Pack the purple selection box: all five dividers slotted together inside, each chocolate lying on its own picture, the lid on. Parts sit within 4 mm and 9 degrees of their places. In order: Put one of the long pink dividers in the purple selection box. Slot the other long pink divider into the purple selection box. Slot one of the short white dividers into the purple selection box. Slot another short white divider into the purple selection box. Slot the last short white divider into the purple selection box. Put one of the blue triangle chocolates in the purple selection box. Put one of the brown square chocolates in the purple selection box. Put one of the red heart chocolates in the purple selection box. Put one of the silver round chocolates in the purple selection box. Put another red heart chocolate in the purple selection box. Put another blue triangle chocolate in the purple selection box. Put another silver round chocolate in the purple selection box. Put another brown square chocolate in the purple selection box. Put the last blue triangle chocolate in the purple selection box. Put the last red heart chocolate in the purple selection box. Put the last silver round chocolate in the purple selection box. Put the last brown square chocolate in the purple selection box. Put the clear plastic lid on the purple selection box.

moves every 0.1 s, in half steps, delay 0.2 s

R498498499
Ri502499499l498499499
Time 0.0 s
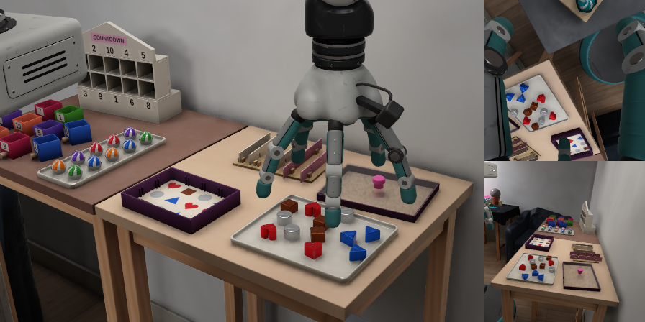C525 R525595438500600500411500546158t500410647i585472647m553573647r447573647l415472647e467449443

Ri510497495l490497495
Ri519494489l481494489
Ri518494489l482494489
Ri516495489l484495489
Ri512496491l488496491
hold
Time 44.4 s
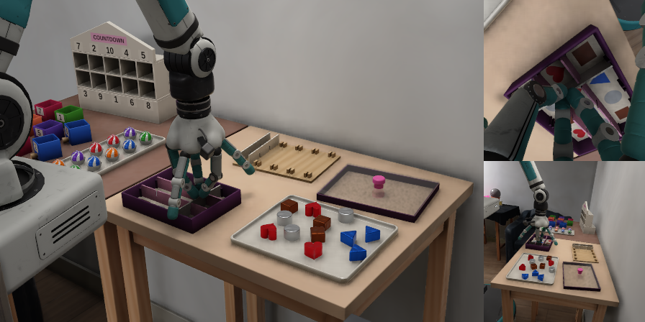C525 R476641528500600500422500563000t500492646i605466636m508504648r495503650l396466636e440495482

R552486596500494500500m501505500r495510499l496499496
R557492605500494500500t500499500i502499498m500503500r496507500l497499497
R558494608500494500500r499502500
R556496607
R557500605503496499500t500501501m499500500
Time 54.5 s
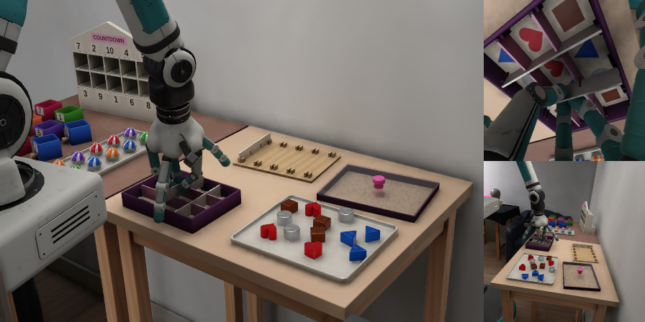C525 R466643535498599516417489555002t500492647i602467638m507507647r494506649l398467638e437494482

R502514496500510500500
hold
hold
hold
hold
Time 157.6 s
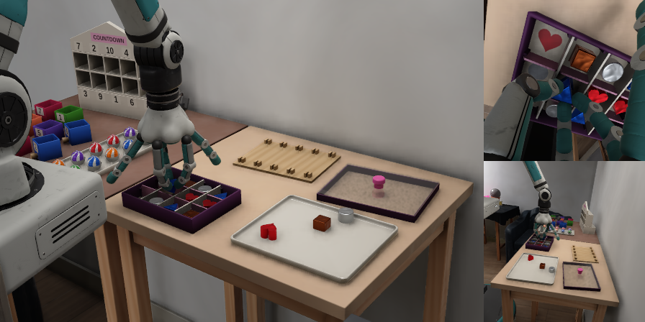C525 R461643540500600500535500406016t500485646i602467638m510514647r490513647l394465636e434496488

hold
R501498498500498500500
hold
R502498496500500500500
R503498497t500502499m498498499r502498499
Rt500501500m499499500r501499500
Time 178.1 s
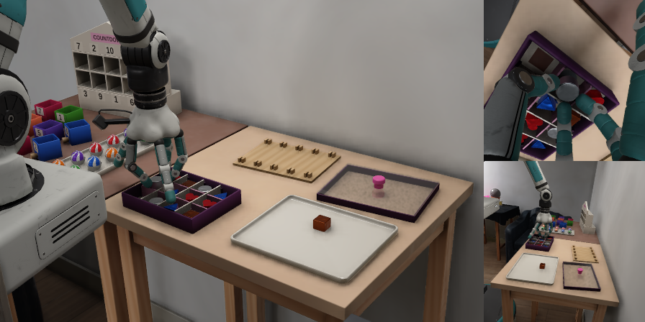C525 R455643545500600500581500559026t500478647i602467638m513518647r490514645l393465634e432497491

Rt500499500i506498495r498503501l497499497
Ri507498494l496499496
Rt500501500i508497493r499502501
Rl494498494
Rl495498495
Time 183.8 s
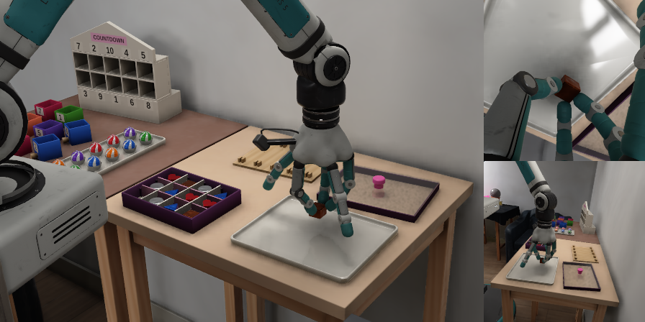C525 R526640508500600501582500558020t500482647i602467637m511516648r490513646l397467638e464504474

R392492538l501500500
R391494536
R393494537502502501500
R393496537
R393498537501502503500
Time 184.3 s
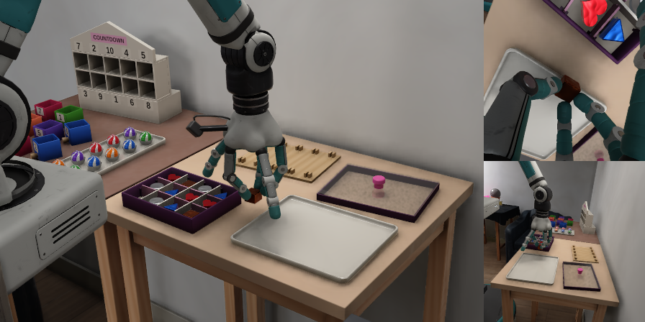C525 R498638518501600500582499557020t500482647i602467637m511516648r490513645l398467638e448496477

R393498537
R394498535
R395500536
R405502533499502502500r501501500l500500501
R418502528
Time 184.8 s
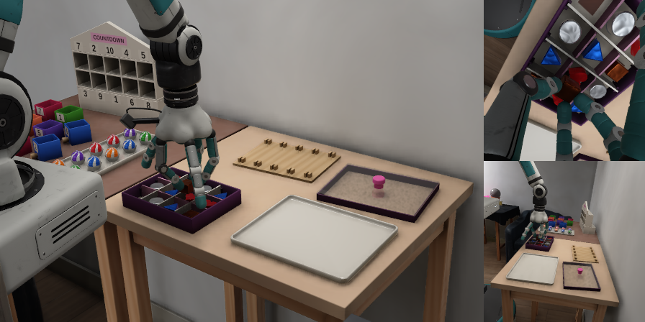C525 R468637529501600500583499556020t500482647i602467637m511516648r490513645l398467638e434492479

R442508519
R465512511m497495497l498499498
R485516504l496499497
R497518501502500501500
R501514498l500500499
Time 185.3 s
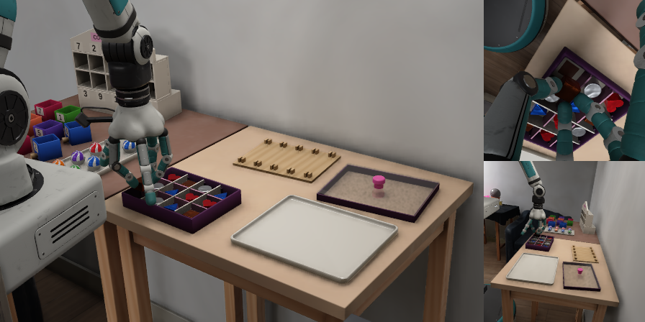C525 R448639536501600499584500555020t500482647i602467637m511516647r491514646l397467638e427492483

R502508496l500500499
Rl501500500
R501500498l503501502
hold
hold
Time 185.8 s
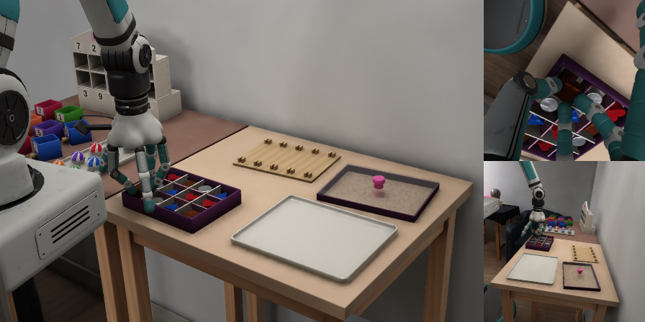C525 R448643536500600500584500555020t500482647i602467637m511516647r491514646l395466635e428493486

hold
hold
R502498496
Rm497494497r500500501
R502498496
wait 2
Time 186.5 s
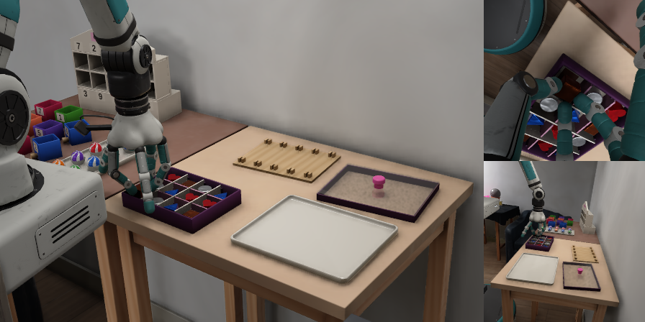C525 R448643536500600500584500555020t500482647i602467637m511516647r490514646l398467638e428494486

Rt500503499m498496498
Rt500501500m499499500
Rt500499500m500501500
Rr499501500
Rt500499500m501500500
Rt500498500m501501500r499502500
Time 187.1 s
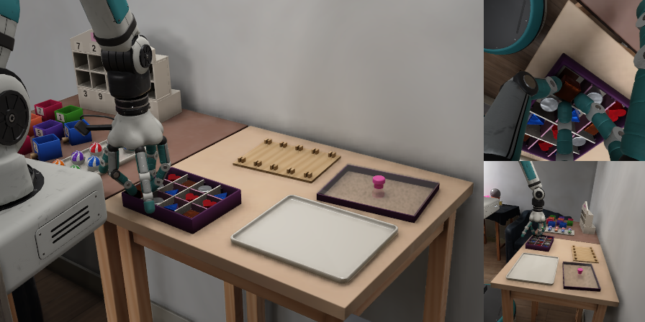C525 R448643536500600500584500555022t500481647i602467637m512517648r490514647l398467638e428493486

Rr499502500
Rt500498500m501501499
R502498496t500498500
Rt500498500
Rt500498500
R501498498
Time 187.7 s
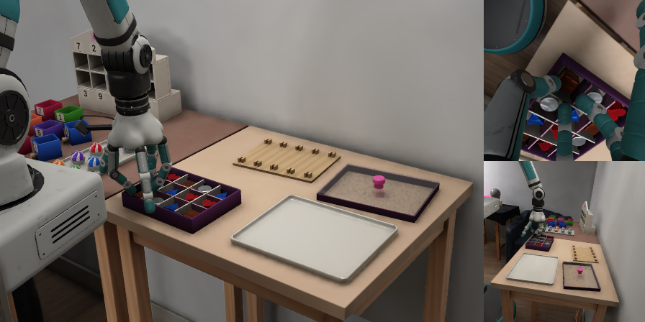C525 R448643536500600500584500555026t500479647i602467637m513518647r489517647l398467638e428493486

Rt500500501
R501496498t500498500i504499498m501501500r498502500l496499497
R505482498t500496500i507498495m502503500r496505500l493498495
R516470498500502500500i508498494r496504500l492497494
R549472497i506498495l493498494
R585480500500502500500i504499496
R607488500i502499498l497499497
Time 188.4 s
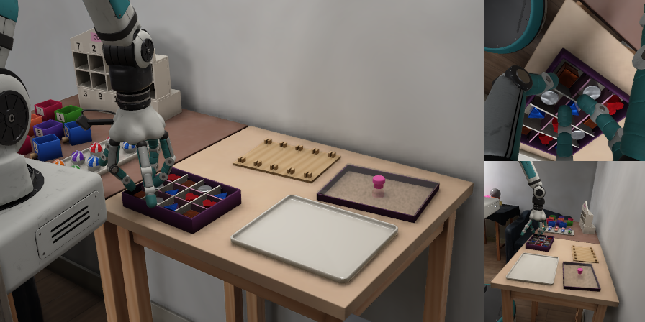C525 R449639536500600500584500554034t500475647i608465633m515520647r486520646l392465634e428492483

R613490501500502500500
R613492501500504500500i503499497
R613494501
R614496499501502498500
R614496499
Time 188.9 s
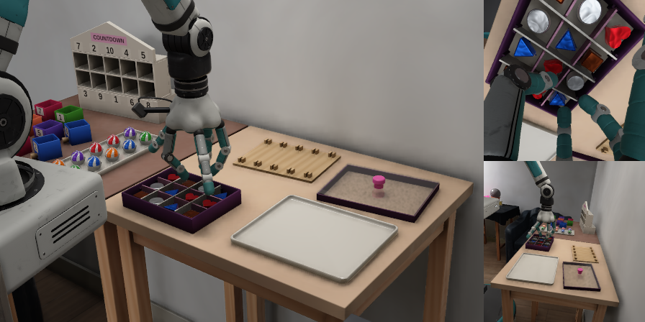C525 R477636537499600500585501552036t500474647i611464631m515521647r485521647l388464629e439495483

R613496501501502498500
R613496501
R613498501499502497500
R613498501
R613498501501502498500
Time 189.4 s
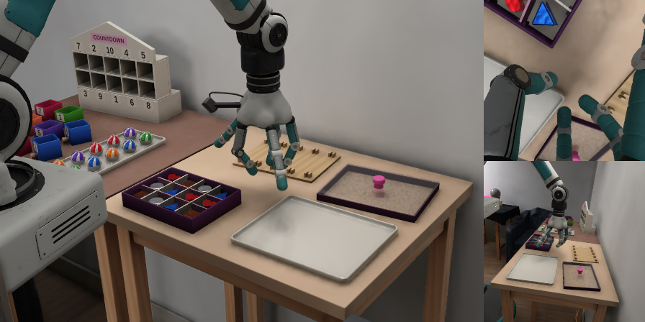C525 R509635537499600500586500551036t500474647i611464631m515521647r485521647l388464629e455503486

R613500501501504498500
R611500500
R607500500501502498500
R593502501
R576504500501502498500
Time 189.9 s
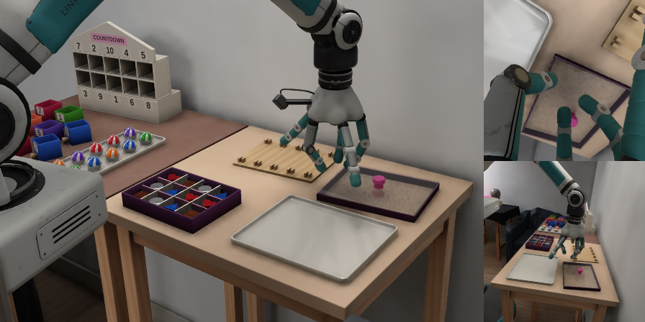C525 R541635538500600500587500549036t500474647i611464631m515521647r485521647l388464629e471518488

R549508502501502498500
R526512500
R509508499
hold
hold
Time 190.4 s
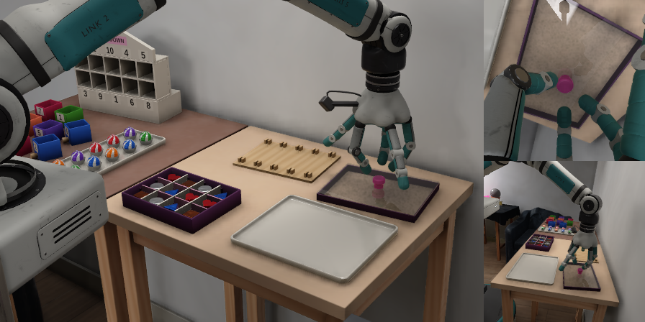C525 R559637538500600500588500548036t500474647i611464631m515521647r485521647l388464629e481532489

hold
hold
R496498500
hold
hold
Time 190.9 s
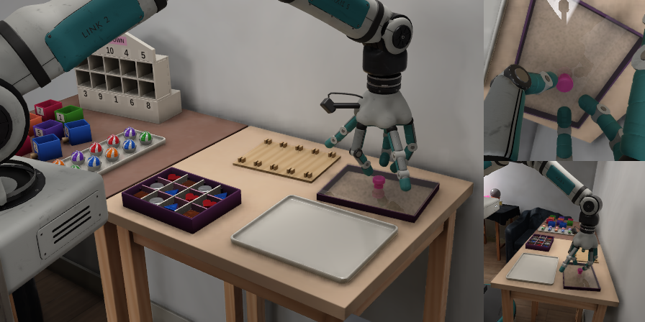C525 R560638538500600500588500548036t500474647i611464631m515521647r485521647l388464629e481532489

hold
R498514499
R498530499
R498530499
R499518497t500502500m499498500r501499500
R499510497t500505500m497495500r503496500
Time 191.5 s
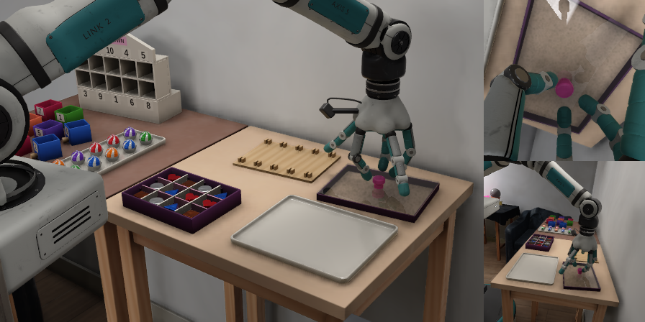C525 R559642538500600500588500548036t500474647i611464631m515521647r485521647l388464629e481534490

R498504499t500505500
Rt500505500m497495500r503496500
R498498499t500505500m496495500r503496500
Rt500505500m496495500r503496500
Rt500505500m496495500r503496500
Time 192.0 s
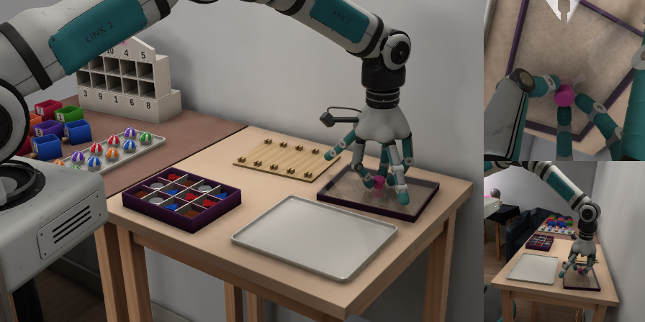C525 R559645538500600500588500548026t500479647i611464631m512517647r487517647l388464629e482536490

Rt500502499m498498499r501499499
Rt500505497i500500499m497496497r503497498l502501502
Rt500507496i497501503m496494496r503496497l505501504
Ri495502504m496495496l506502505
R498496499t500506497i495502504l506502505
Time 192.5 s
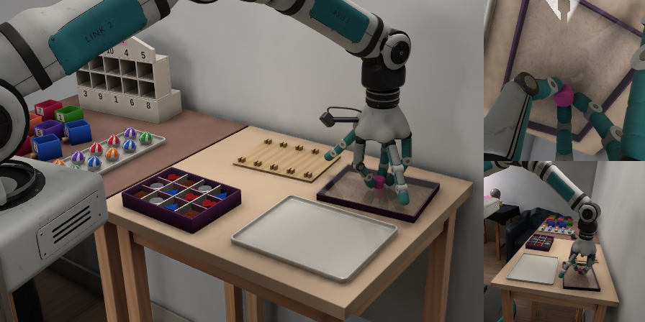C525 R559645538500600500588500548019t500483647i610464632m510514648r489515647l389464630e482536490

R498492499i496501503l506502505
R498484499i494502504m497495497l506502504
R498470499i494502504l506502504
R492460499500502500500i495502504l506502504
R464458498i495502503l505502503
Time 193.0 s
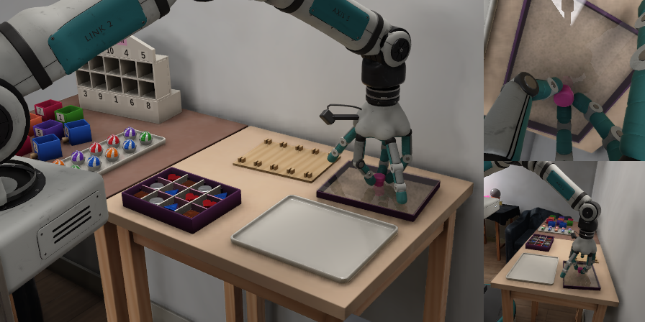C525 R559643538500600500588500548019t500483647i602467638m510514647r489515647l398467638e482535490

R434460498500504500500i497501502l505502503
R408470495i499500500l505502503
R393484495499504502500i499500500l503501502
R386490497499504502500
R386492497500504500500i497501501
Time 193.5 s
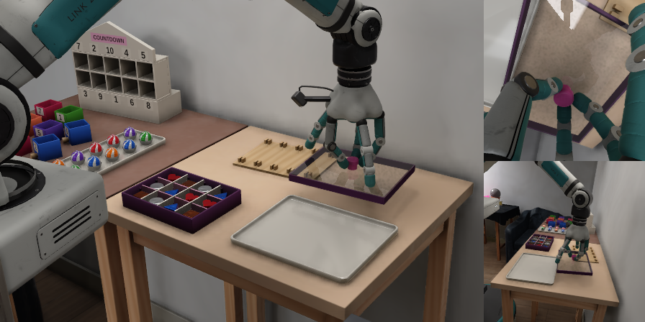C525 R544634538501600500589499545019t500483647i597469641m510514647r489514647l405469642e473520488

R387494495
R387496495499504502500
R389496496
R389496496499502502500
R389498496501504503500
